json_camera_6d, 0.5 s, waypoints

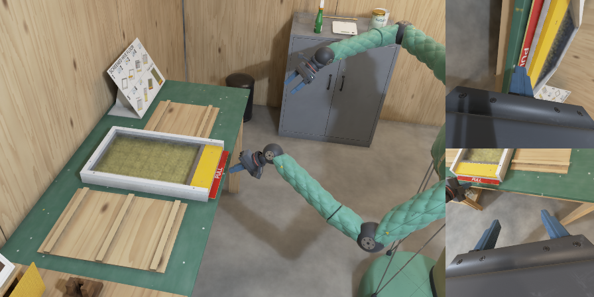R 321 -295 1973, -71 64 30, -22 -61 76, 80. L 41 94 1820, -81 35 48, -56 -72 -42, 0. Base. Camera 1244, 2 -78 -62
{"right": {"position": [0.321, -0.295, 1.973], "rotation": [-0.667, -0.475, -0.574, -0.223, -0.607, 0.763], "gripper": 0.080}, "left": {"position": [0.041, 0.094, 1.820], "rotation": [-0.197, 0.603, -0.773, -0.558, -0.717, -0.418], "gripper": 0.000}, "base": [0.000, 0.000, 0.000]}

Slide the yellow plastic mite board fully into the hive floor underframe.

{"right": {"position": [0.321, -0.294, 1.973], "rotation": [-0.667, -0.475, -0.574, -0.223, -0.607, 0.763], "gripper": 0.080}, "left": {"position": [0.115, 0.045, 1.737], "rotation": [-0.194, 0.606, -0.772, -0.607, -0.692, -0.391], "gripper": 0.051}, "base": [0.000, 0.000, 0.000]}
